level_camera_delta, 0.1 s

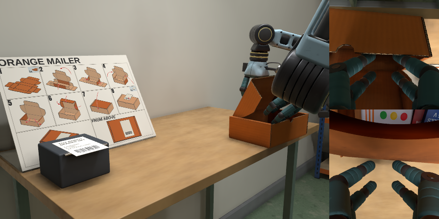R 308 169 1023, -6 100 6, -71 0 -71, 24, tips 18 -21 131, 19 20 131, -19 20 131, -19 -20 131. L 328 192 869, -50 71 50, -71 0 -71, 24, tips 19 20 131, 19 -20 131, -19 -21 131, -19 20 131. Base. Camera 1057, 0 19 98, 100 1 0

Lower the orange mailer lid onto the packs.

R503507498498500498501t500501500i500500500m500500500r500500500 L508502489500500500501i500499500m500500500r500501500 B500500500
